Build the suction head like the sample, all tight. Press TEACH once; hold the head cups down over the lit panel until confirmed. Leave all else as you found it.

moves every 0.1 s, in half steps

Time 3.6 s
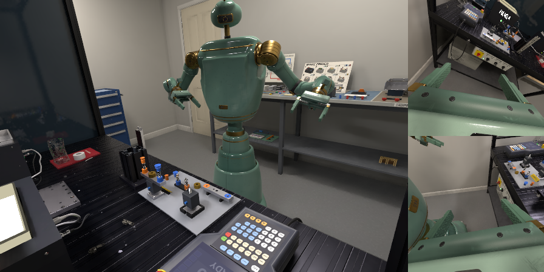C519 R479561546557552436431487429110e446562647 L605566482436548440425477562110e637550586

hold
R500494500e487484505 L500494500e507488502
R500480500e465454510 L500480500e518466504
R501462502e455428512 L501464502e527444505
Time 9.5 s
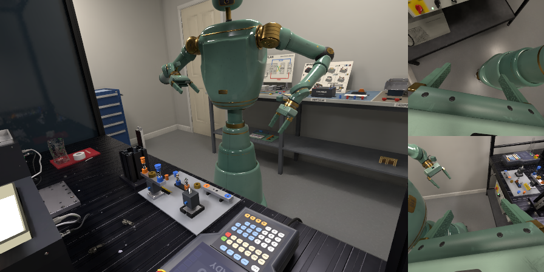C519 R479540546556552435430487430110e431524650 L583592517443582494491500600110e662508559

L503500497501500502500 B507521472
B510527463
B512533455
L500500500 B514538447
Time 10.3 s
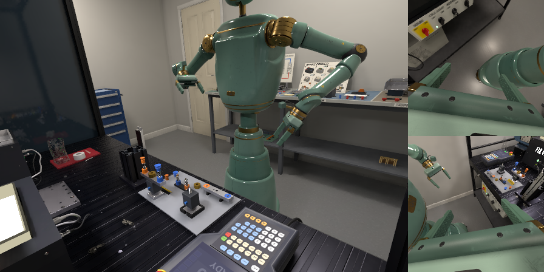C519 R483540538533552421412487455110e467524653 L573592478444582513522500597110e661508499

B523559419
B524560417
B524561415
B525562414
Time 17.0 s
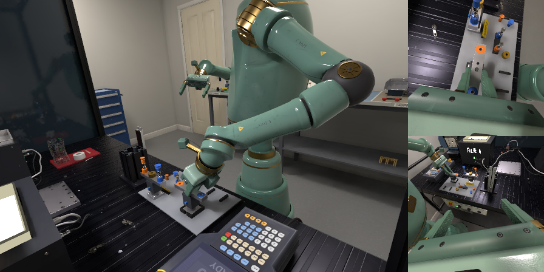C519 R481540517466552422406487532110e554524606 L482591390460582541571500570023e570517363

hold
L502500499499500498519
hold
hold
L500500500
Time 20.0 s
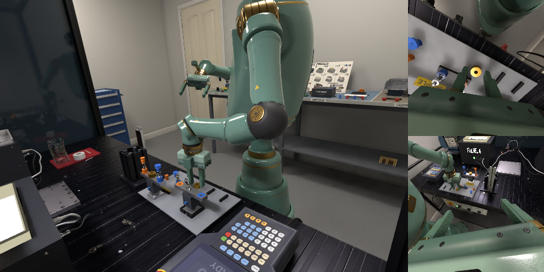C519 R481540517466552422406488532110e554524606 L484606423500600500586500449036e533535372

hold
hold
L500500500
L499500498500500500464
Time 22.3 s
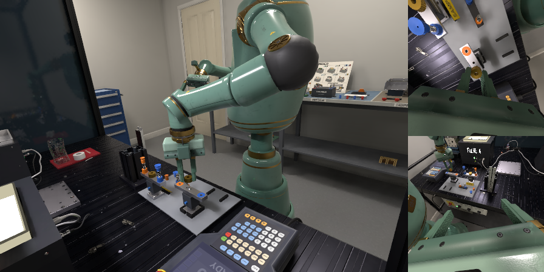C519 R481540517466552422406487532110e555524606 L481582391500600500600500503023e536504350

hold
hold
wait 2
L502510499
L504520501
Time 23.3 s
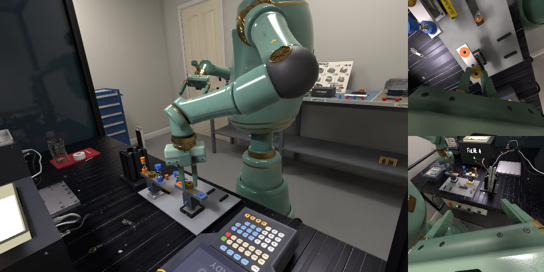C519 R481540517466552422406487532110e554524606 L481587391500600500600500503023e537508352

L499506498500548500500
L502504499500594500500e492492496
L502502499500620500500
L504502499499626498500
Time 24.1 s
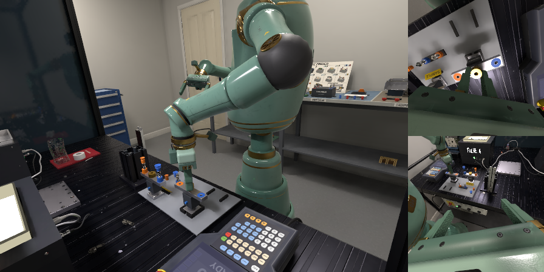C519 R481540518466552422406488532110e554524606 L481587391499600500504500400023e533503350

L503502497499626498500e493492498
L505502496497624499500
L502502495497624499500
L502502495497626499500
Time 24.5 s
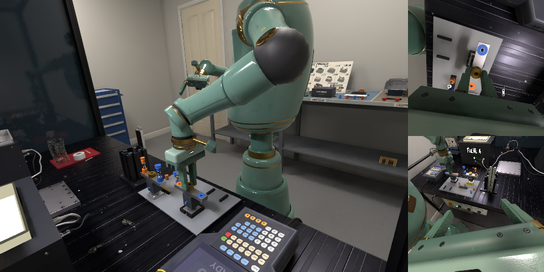C519 R482540518466552422406487532110e554524606 L481587391500600501425500434023e531501349

L502502495497626499500
L501504496497626499500e496498499
L501504496497624499500
L500504494500624500500
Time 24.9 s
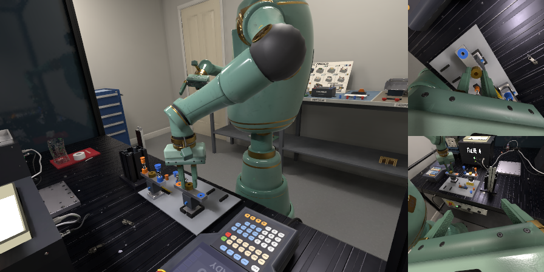C519 R482540518466552422406488532110e554524606 L481588391500600500402500518023e530499349

L500504494500626500500
L499504496498626501500e498502501
L499504496498624501500
L499504498498624501500
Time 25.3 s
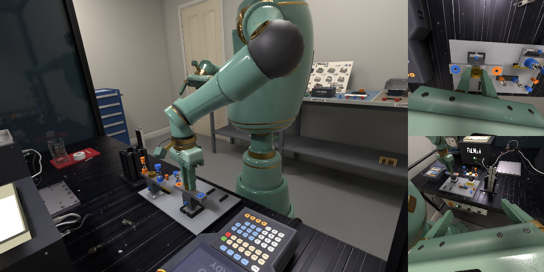C519 R482540517466552422406487532110e554524606 L481588391500600501452499588023e529498349

L499504498498626501500
L499504498497618499515
L499502496499576498513
L499502498
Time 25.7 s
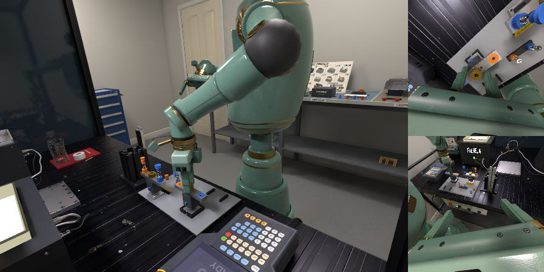C519 R481540517466552422406488532110e554524606 L481588391500600500518500598038e528497349

hold
L500498500500492500500
L500498500500450500500e506504500
L500500500500404500500
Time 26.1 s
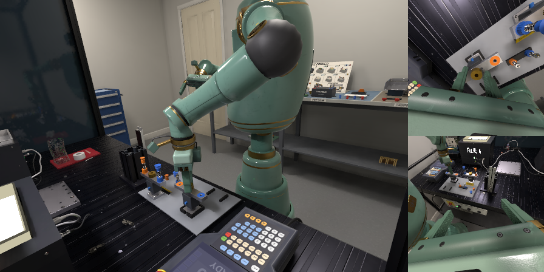C519 R481540517466552422406487532110e554524606 L481588391500600500494500600036e528497349

L502500499500380500500
L502500499500376500500
L501500502498376501500
L501500502498376501500e509512501
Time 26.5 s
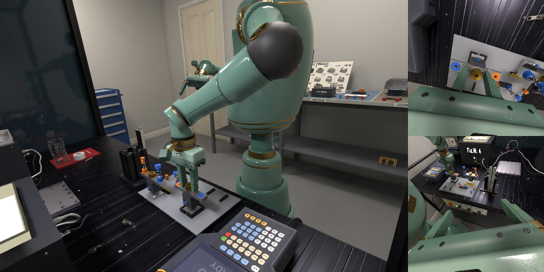C519 R481540517466552422406487532110e554524606 L481588391500600500426500567036e529498349

L500498500501376502500
L502498499500376500500
L500498500500376500500e507508502
L500500500500376500500
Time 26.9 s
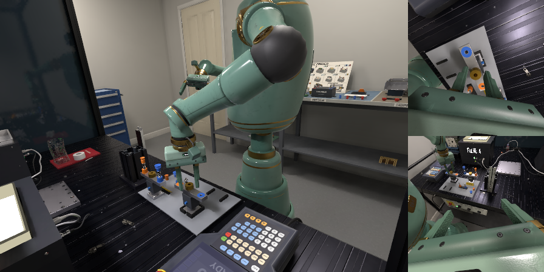C519 R481540517466552422406487532110e554524606 L481588391500600500404500473036e530500349

L502500499500376500500
L502500499500376500500e510512503
L500500500500376500500
L500500500500376500500
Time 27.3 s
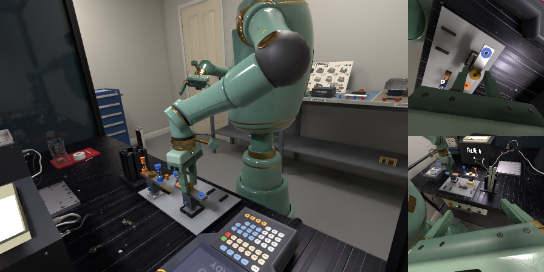C519 R481540517466552422406487532110e554524606 L481588391500600500460500408036e532502350

L500500500500376500500
L503500501500376500500e512516504
L503498501500376500500
L503498501500376500500
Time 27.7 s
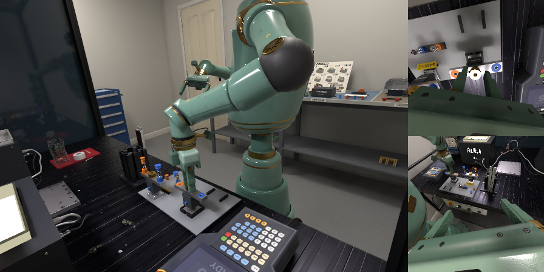C519 R481540517466552422406488532110e554524606 L481588391500600500547500412036e534504350

L500500500500376500500e510514505
L500500500500376500500
L500500500498376501500e513518506
L500498500498384501464
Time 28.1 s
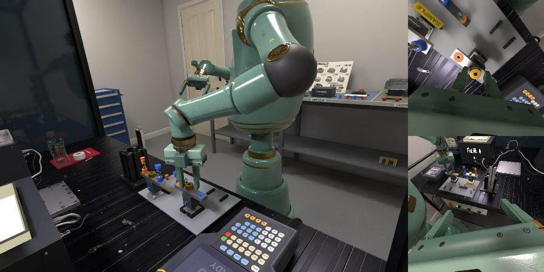C519 R481540517466552422406487532110e554524606 L481588391500600500598500481031e536507351

L500498500500426500500
L502500499500472500500
hold
L502498499500508500500
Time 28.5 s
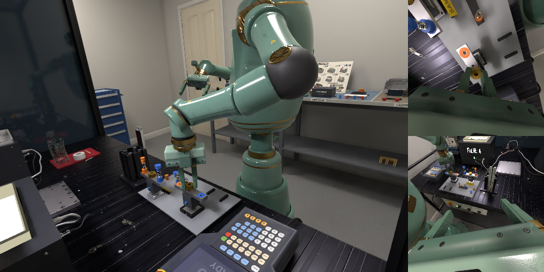C519 R481540517466552422406488532110e554524606 L481588391500600500600500503024e537508352

L500500500500546500500
L500500500500590500500e495494498
L500500500500614500500
L500500500500618500500
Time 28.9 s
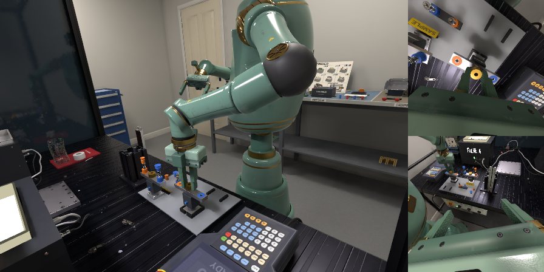C519 R481540517466552422406488532110e554524606 L481588391500600500588500452024e536507351

L500500500500618500500
L502500499499616498500e492490496
L502500499499616498500
L501500497499618498500
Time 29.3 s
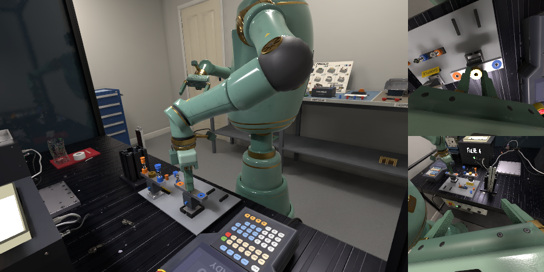C519 R481540517466552422406488532110e554524606 L481588391500600500512500401024e534504350

L501500497499618498500
L501498497499618498500e493492498
L501500497499618498500
L501500497500618500500
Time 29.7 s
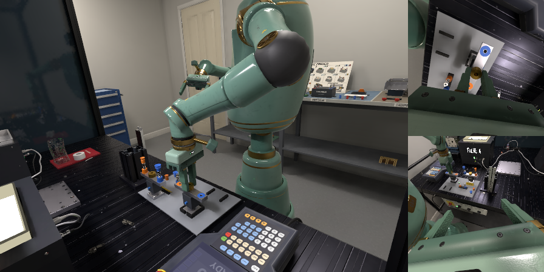C519 R481540517466552422406487532110e554524606 L481588391500600500433500426024e532502350

L501500497500618500500
L501500497500618500500
L501500497497618499500
L502500499497618499500e497498499
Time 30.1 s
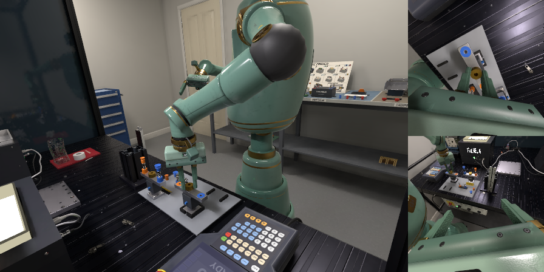C519 R481540517466552422406488532110e554524606 L481588391500600500400500501024e530499349

L501500497497618499500
L501500497500618500500
L501500497499618498500
L501500497499618498500
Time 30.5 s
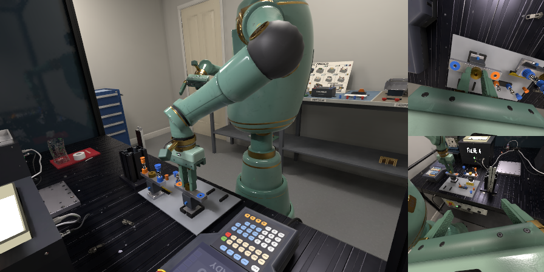C519 R481540517466552422406488532110e554524606 L481588391500600500435500576024e529498349

L501500497497618499500e500502500
L501500497498618501500
L501500497498618501500
L499498498499618498500
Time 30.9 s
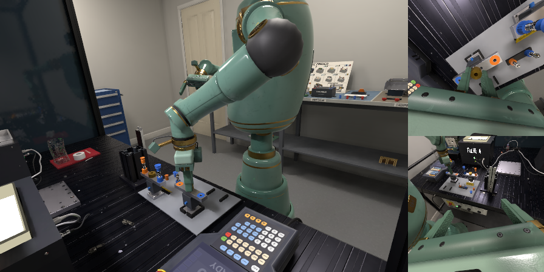C519 R481540517466552422406488532110e554524606 L481588391500600500514500599024e528497349

L499498498499618498500
L499498498500610500500
L500498500498570501500
L500498500498528501500
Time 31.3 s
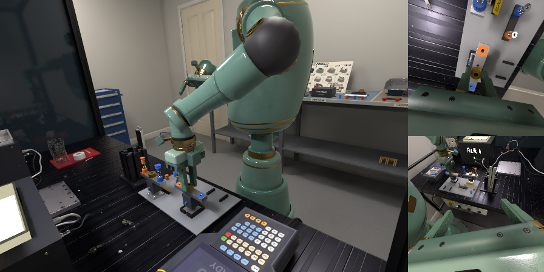C519 R481540517466552422406487532110e554524606 L481588391500600500569500572024e527496349

hold
hold
L500498500500500500515
L500498500500500500512
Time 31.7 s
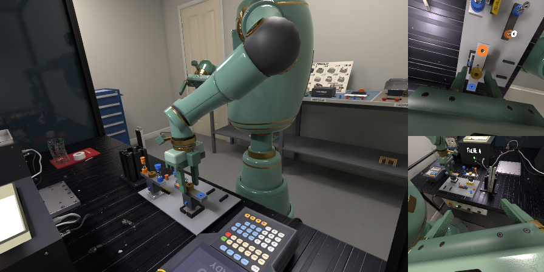C519 R481540517466552422406487532110e554524606 L481588391500600500570500571039e527496349

hold
hold
L500500500500490500500
L500500500500450500500
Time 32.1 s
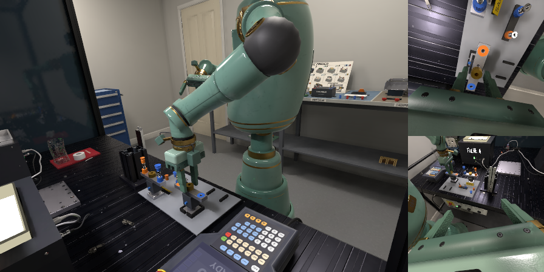C519 R481540517466552422406488532110e554524606 L481588391500600500568500573036e527496349

L500500500500404500500e506506500
L502500499500380500500
L502500499500376500500
L500498500498376501500
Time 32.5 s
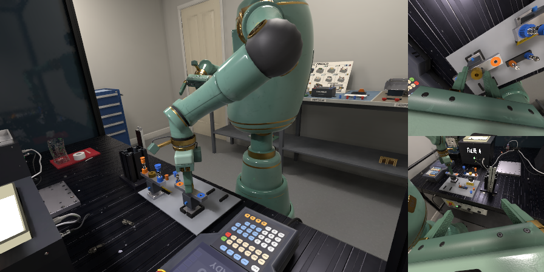C519 R481540517466552422406488532110e554524606 L481588391500600500487500599036e528497349

L501500502498376501500e507510502
L500500500500376500500
L502500499500376500500
L500498500500376500500e507510502
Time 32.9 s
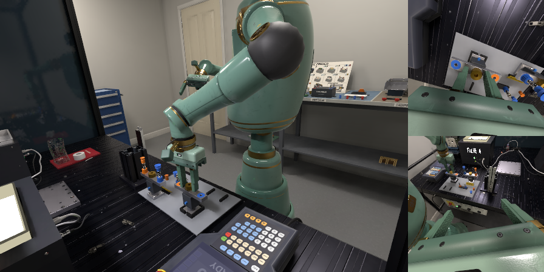C519 R481540517466552422406487532110e554524606 L481588391500600500421500561036e529498349

L501500502498376501500
L502500499498376501500
L502500499500376500500
L502500499501376502500
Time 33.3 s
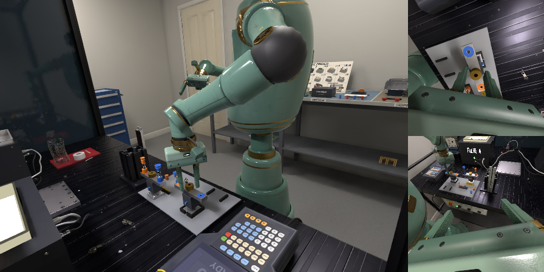C519 R481540517466552422406487532110e554524606 L481588391500600500406500466036e530500349

L500500500500376500500e510512503
L500498500500376500500
L500500500500376500500
L501500502500376500500e510514503
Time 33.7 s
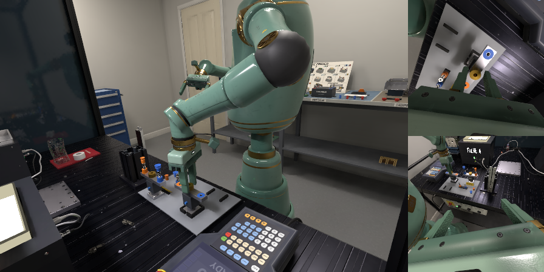C519 R481540517466552422406487532110e554524606 L481588391500600500468500405036e532502350

L500500500500376500500
L502498499500376500500
L500498500500376500500e512514504
L501500502500376500500
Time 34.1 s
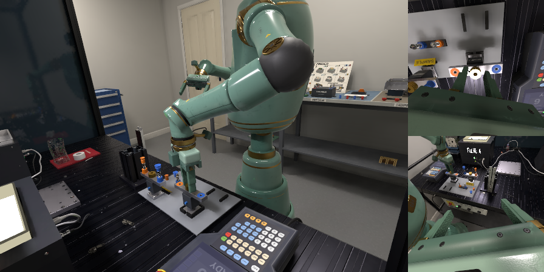C519 R481540517466552422406487532110e554524606 L481588391500600500554500416036e534504350

L501500502498376501500
L502500499498376501500e513518506
L500500500501384502464
L502500499500424500500
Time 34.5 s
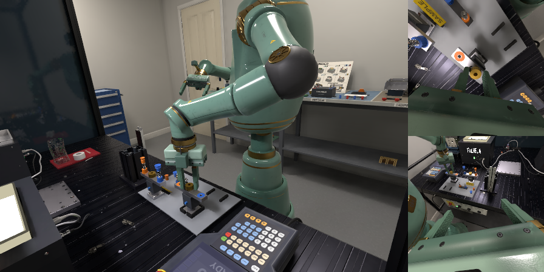C519 R481540517466552422406488532110e554524606 L481588391500600500599500484024e537508352

L500498500500470500500
hold
L502500499500510500500
L502500499500550500500
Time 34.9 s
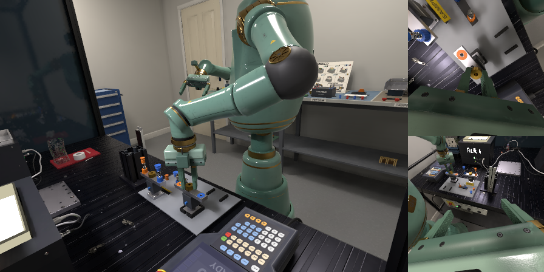C519 R481540517466552422406487532110e554524606 L481588391500600500599500484023e537508352

L500500500500596500500
L500500500500620500500e490488495
L502500499499624498500
L502500499499624498500
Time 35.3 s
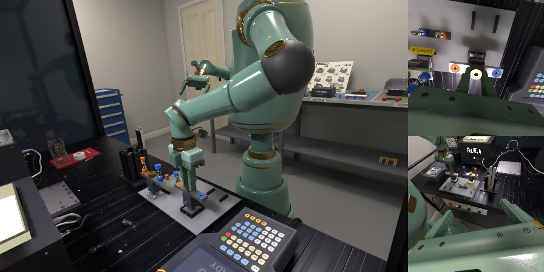C519 R481540517466552422406488532110e554524606 L481588391500600500553500415023e535506351

L502500499499624498500e490488497
L502498499499624498500
L501498497500624500500
L501500497500624500500
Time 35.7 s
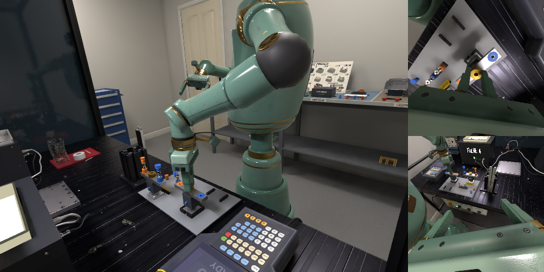C519 R481540517466552422406487532110e554524606 L481588391500600501468501405023e533502350

L501500497499624498500e493494498
L501500497497624499500
L501500497497626499500
L501500497498626501500
